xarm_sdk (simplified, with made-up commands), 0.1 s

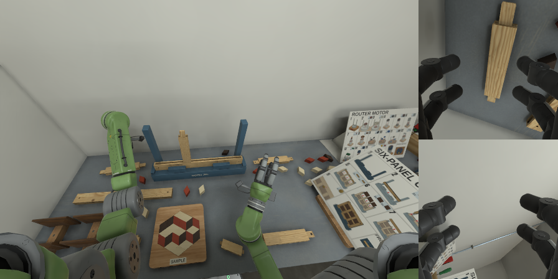R 449 -230 255, 82 -38 43, -39 17 90, 66, tips 18 -41 146, 18 41 146, -18 40 147, -18 -42 147. L 594 426 126, 15 26 -95, -93 -28 -22, 58, tips 19 37 146, 18 -37 146, -18 -37 146, -18 36 146. Base. Head 0 45. Camera 114 1 712, 71 0 -71, 0 -100 0
right.set_servo_cartesian([449.1, -230.4, 255.0, 64.8, -0.4, 65.2])
right.set_gripper_position(442)
right.move_thumb(18.3, -40.9, 146.2)
right.move_index(18.4, 40.7, 146.2)
right.move_middle(-18.4, 40.5, 146.5)
right.move_ring(-18.4, -41.5, 146.5)
left.set_servo_cartesian([594.0, 426.1, 126.2, -167.0, 11.5, -70.5])
left.set_gripper_position(389)
left.move_thumb(18.5, 36.7, 146.3)
left.move_index(18.4, -37.0, 146.4)
left.move_middle(-18.4, -36.9, 146.2)
left.move_ring(-18.4, 36.3, 146.0)
base.move(0.0, 0.0, 0.0)
head.move(-0.1, 45.0)

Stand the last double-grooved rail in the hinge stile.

right.set_servo_cartesian([449.3, -233.9, 254.5, 64.8, -0.4, 65.2])
right.set_gripper_position(444)
right.move_thumb(18.3, -40.7, 146.2)
right.move_index(18.4, 41.0, 146.2)
right.move_middle(-18.4, 40.7, 146.6)
right.move_ring(-18.4, -41.3, 146.5)
left.set_servo_cartesian([593.3, 428.6, 83.1, -175.7, 14.6, -75.0])
left.set_gripper_position(392)
left.move_thumb(18.5, 37.3, 146.3)
left.move_index(18.4, -37.2, 146.4)
left.move_middle(-18.4, -36.8, 146.2)
left.move_ring(-18.4, 37.2, 146.0)
base.move(-0.1, -0.2, 0.0)
